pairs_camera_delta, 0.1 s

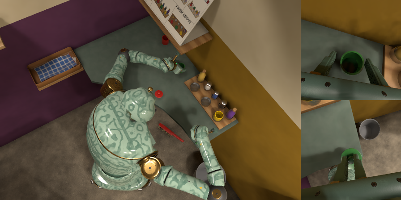R 281 226 1432, 18 29 94, 49 80 -34, 15. L 201 -227 1648, 54 -10 84, 60 75 -30, 70. Base. Camera 1451, 3 -41 -91

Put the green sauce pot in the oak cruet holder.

R: position x=+0 y=+0 z=+0 grip=-14 | L: position x=+1 y=+1 z=+5 rotation rx=-0.1 ry=+0.1 rz=+0.0
